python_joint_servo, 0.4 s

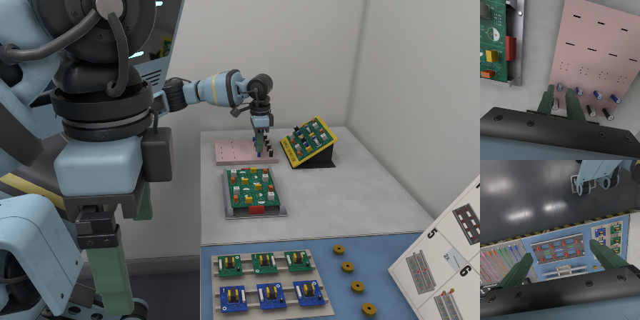R joints 47 128 30 102 141 -114 30, 317 -385 347, 0 0 -100, 0 100 0, 110. L joints 131 61 -84 86 -88 99 -155, 563 425 55, 1 -1 -100, 0 100 -1, 23. Torso joints 254. Base. Camera 392 -643 570, 9 88 -47, 100 -10 1
right.servo_j([0.824, 2.233, 0.521, 1.779, 2.453, -1.995, 0.532])
right.gripper.move(0.110)
left.servo_j([2.286, 1.070, -1.468, 1.510, -1.538, 1.732, -2.699])
left.gripper.move(0.023)
torso.move(0.254)
base.move(0.000, 0.000, 0.000)

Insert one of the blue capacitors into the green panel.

right.servo_j([0.822, 2.229, 0.518, 1.786, 2.450, -1.991, 0.534])
left.servo_j([2.280, 1.074, -1.506, 1.518, -1.537, 1.692, -2.693])
torso.move(0.256)
